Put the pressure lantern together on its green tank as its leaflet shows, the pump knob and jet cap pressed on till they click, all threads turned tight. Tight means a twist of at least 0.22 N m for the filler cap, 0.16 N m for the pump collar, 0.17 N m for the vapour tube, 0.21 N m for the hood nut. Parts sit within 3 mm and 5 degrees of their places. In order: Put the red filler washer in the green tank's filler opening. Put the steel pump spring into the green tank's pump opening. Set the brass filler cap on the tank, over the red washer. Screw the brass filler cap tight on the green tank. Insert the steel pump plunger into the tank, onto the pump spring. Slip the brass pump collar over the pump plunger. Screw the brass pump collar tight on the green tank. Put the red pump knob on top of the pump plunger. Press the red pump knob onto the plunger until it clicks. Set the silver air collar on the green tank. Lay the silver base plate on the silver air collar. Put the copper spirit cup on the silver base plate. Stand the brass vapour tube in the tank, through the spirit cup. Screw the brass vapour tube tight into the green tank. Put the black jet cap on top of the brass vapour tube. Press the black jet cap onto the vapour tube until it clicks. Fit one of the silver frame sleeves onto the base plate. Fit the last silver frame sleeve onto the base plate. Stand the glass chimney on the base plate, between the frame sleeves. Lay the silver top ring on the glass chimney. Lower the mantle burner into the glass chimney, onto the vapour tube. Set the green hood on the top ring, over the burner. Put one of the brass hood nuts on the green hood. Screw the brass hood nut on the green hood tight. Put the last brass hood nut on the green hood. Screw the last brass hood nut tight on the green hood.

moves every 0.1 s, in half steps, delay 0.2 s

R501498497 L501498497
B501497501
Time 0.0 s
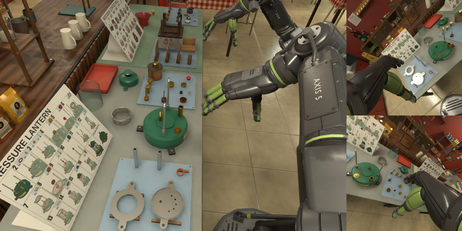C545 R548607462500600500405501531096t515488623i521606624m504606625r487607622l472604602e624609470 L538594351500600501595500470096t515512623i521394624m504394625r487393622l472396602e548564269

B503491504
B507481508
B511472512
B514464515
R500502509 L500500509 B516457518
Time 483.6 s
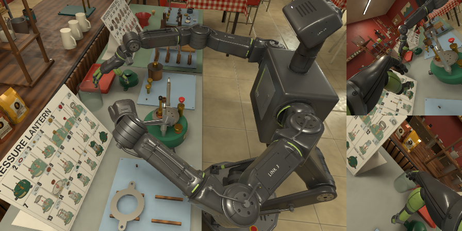C545 R434667463500600500402500480096t515478617i521615619m504615620r488616616l472613596e529619494 L467639382488592536529538412028t515474624i523432625m507431625r490460566l479461559e539630310

B545500500
B540500501
B532500501
B521500500
B509500500
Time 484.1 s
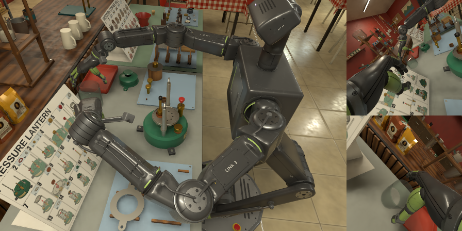C545 R409669465501600500402501480096t515478617i521615619m504615620r488616616l472613596e507619496 L442640384489593536529538412028t515474624i523432625m507431625r490460566l479461559e516630311

hold
hold
hold
hold
hold
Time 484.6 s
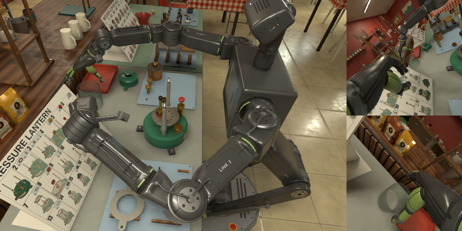C545 R407667465500600500402500480096t515478617i521615619m504615620r488616616l472613596e501619498 L440639384488592536529538412028t515474624i523432625m507431625r490460566l479461559e511630311

hold
L504496502
hold
hold
R504498504
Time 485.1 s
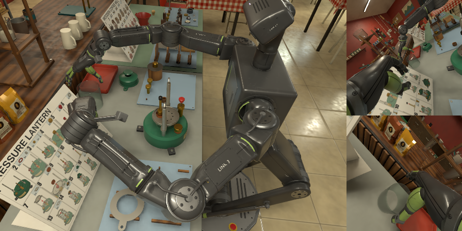C545 R406668465500600500402500480096t515478617i521615619m504615620r488616616l472613596e501619497 L439639384488592536529538412028t515474624i523432625m507431625r490460566l479461559e511630312

R506500505
hold
hold
hold
hold
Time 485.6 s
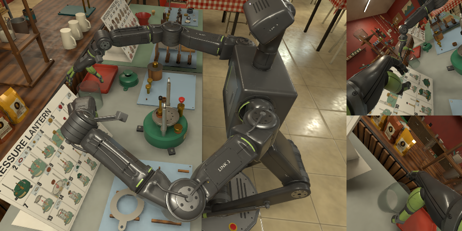C545 R406668466500600500402500480096t515478617i521615619m504615620r488616616l472613596e501619498 L439639384488592536529538412028t515474624i523432625m507431625r490460566l479461559e511630312

hold
hold
hold
R504498504
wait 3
R504512504500502502500
R506526505
R506534505
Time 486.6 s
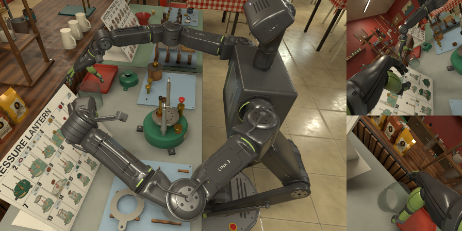C545 R406668466500600500402500480096t515478617i521615619m504615620r488616616l472613596e501619498 L439639384488592536529538412028t515474624i523432625m507431625r490460566l479461559e511630312

R502534504
R502526502
R504518500
R504508502
hold
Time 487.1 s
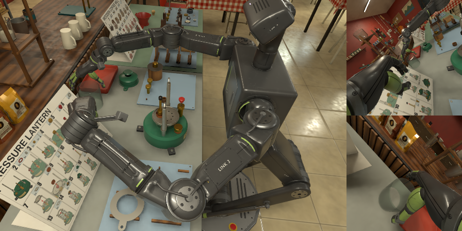C545 R407677467500600500402500481096t515478617i521615619m504615620r488616616l472613596e502624500 L439639384488592536529538412028t515474624i523432625m507431625r490460566l479461559e511630312

hold
hold
Rt500509505i500488506m500488505r500488506l500490507 L502498502
Rt500511506
Ri500487505m500489504r500489504l500489507
Rt500510503i500501499m500491501r500493501l501491505
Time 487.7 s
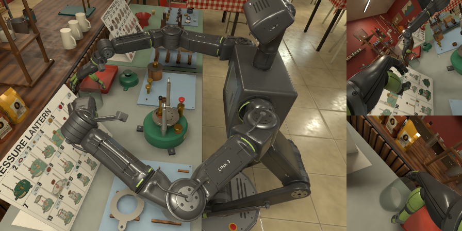C545 R407678467500600500402500481096t515480619i521612621m504612622r488613618l472611598e502624500 L439639384488592536529538412028t515474624i523432625m507431625r490460566l479461559e511630312

Rt500498499m500494500
Rt501506502i499499501m500498501l501500500
Rt500512503i499494502m500497501l500503499
Rt500520505i500491503m500496501
Rm500495500
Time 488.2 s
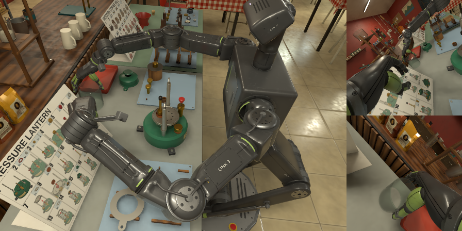C545 R407678467500600500402500481096t515486622i521608623m504602625r488600622l473597606e502624500 L439639384488592536529538412028t515474624i523432625m507431625r490460566l479461559e511630312

Rt500517503m500493500
hold
Rt499515503r500498500
hold
R502496502
R502488502
R502478502
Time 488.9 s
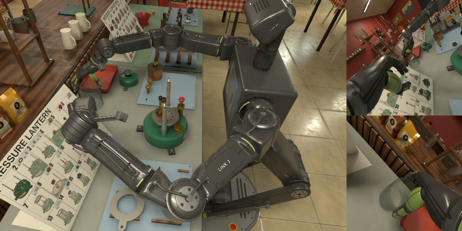C545 R407678467499600500402499481096t515489623i521606624m504603625r488600622l473599605e502624500 L439639384488592536529538412028t515474624i523432625m507431625r490460566l479461559e511630312

R502468500
R504468500
R504470500
R504476502t498515503i498493502m501492501r501497501
hold
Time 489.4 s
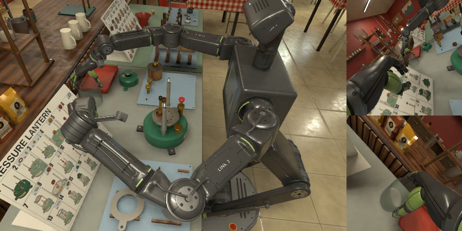C545 R407673467500600500402500481096t515489623i522606624m504604625r487600622l473599605e502622500 L439639384488592536529538412028t515474624i523432625m507431625r490460566l479461559e511630312

hold
R502496502
Rr500499500
hold
B496500500
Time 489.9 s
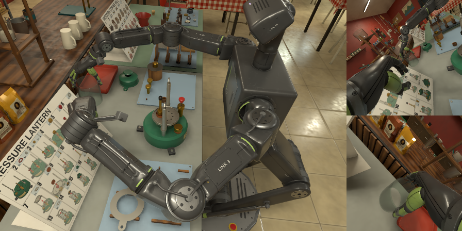C545 R407671467500600500402500481096t514489623i521606624m504604625r488600622l473599605e502621500 L439639384488592536529538412028t515474624i523432625m507431625r490460566l479461559e511630312

B484500500
B469500500
B456500500
B449500501
Rt500514503r501498500 B448500501
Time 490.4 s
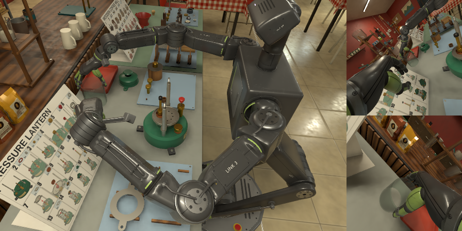C545 R415672466500600500402500481096t514489623i521606624m504604625r487600622l473599605e509621500 L447640383489593536529538412028t515474624i523432625m507431625r490460566l479461559e518630311

B455500501
B468501500
B485501500
hold
hold
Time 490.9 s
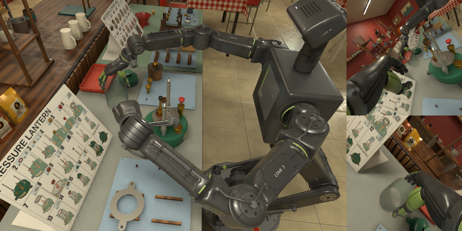C545 R440670463499600500402499481096t514489623i521606624m504603625r488600622l473599605e533621496 L472639381488592536529538412028t515474624i523432625m507431625r490460566l479461559e542630309

hold
Rr500497501
hold
hold
hold
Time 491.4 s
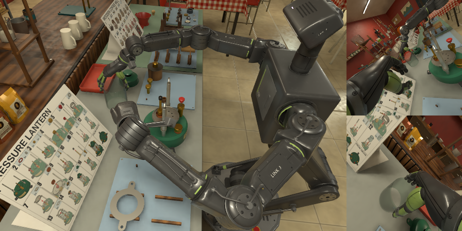C545 R438671463500600500402500481096t514489623i521606624m504603625r488600622l473599605e534621497 L470640381489593536530538412028t515474624i523432625m507431625r490460566l479461559e543630309

Rr501499500
hold
hold
R504486502
R504472502
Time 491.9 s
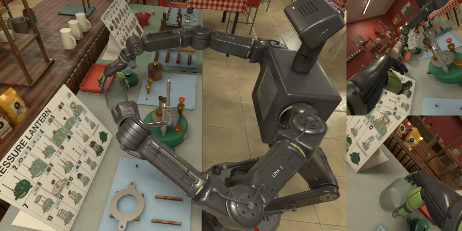C545 R439671463500600500402500481096t514489623i521606624m504603626r488600622l473599605e534621497 L471639381488592536530538412028t515474624i523432625m507431625r490460566l479461559e543630309

R504454502
R504440502
R504426502
R504416500
R506410498
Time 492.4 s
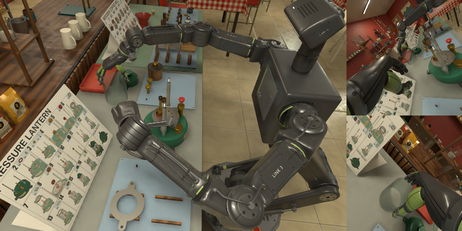C545 R439660464500600500402500481096t514489623i521606624m504603626r488600622l473599605e534617497 L471639381488592536530538412028t515474624i523432625m507431625r490460566l479461559e543630309

R508410495
R511410493
R515412489500498500500e505454467
R524418480
R532426469502498500500
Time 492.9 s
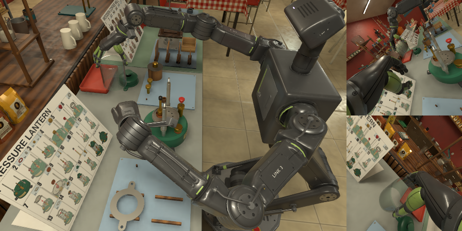C545 R440637462500600500402500481096t514489623i521606624m504603626r488600622l473599605e534607491 L471639381488592536530538412028t515474624i523432625m507431625r490460566l479461559e543630309

R541440459502496500500
R550456448500496500500
R558472445498496500500
R562484443500494500500
R566492445500494500500e514482521
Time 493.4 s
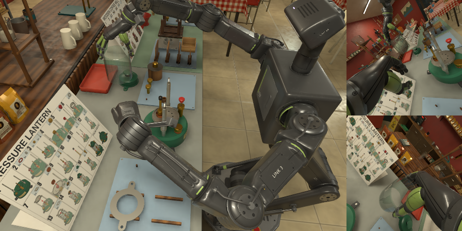C545 R448622452500600501402500478096t514489623i521606624m504603626r488600622l473599605e537596490 L471639381488592536530538412028t515474624i523432625m507431625r490460566l479461559e543630309

R570494448500494500500e514482521
R575494456500494500500t499513503m501492501r500498500e514486521
R579494460500494500500e514488521
R582494467498494498500e516486521
R584494471498494498500e516486521
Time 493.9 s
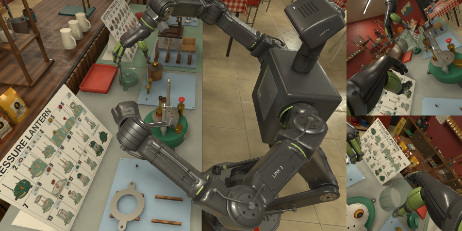C545 R468620436499600501404499472096t514489623i521605624m504603626r488600622l473599605e541592497 L471639381488592536530538412028t515474624i523432625m507431625r490460566l479461559e543630309

R584496477500494498500e516488521
R585498481500494500500e516488519
R575512484500496500500e513492517
R563526487500496498500
R543548490
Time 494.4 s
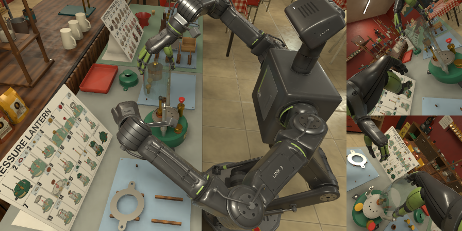C545 R491620428498600500406498467096t514488623i521605624m504603626r487600622l473599605e546588504 L471639381488592536530538412028t515474624i523432625m507431625r490460566l479461559e543630309

R522568496t500514503i499494502r500497501
R510574501
R504566502
R502556502r500499500e492522505
R504544502e494516502
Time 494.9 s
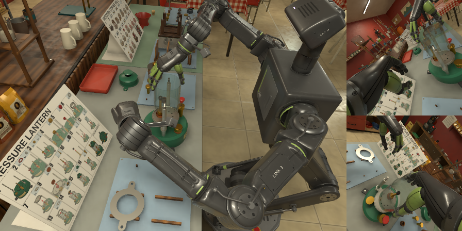C545 R499636426499600500406499466096t515489623i521606624m504603626r487599622l473599605e546593508 L471639381488592536530538412028t515474624i523432625m507431625r490460566l479461559e543630309

R504532502e494514502
R502522502
R500512502
hold
hold
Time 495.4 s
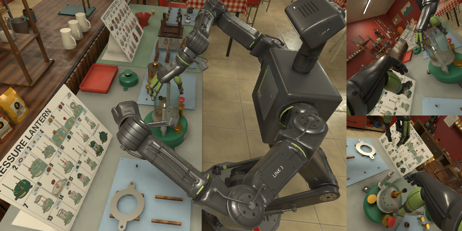C545 R499647426500600500406500466096t515489623i521606624m504603626r487600622l473599605e544597509 L471639381488592536530538412028t515474624i523432625m507431625r490460566l479461559e543630309

hold
hold
Rt499513503r501498500
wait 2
R502496504498500502500
R502496504498500504500
R502496502
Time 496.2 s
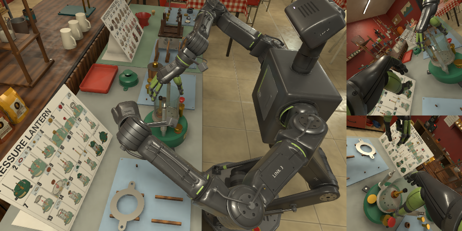C545 R499647426499600500406499466096t514488623i521606624m504603626r487599622l473599605e544598508 L471639381488592536530538412028t515474624i523432625m507431625r490460566l479461559e543630309

hold
hold
hold
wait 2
R502496502498500500500
R502496500
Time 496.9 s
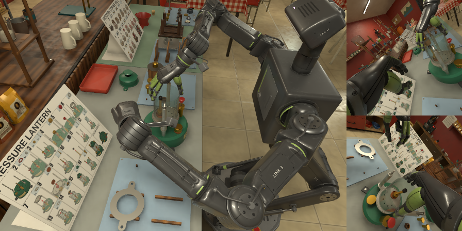C545 R498647426498600499406498466096t514488623i521606624m504603626r487599622l473599605e544598509 L471639381488592536530538412028t515474624i523432625m507431625r490460566l479461559e543630309

R502498500
hold
R502500502
R502502502
R504502502
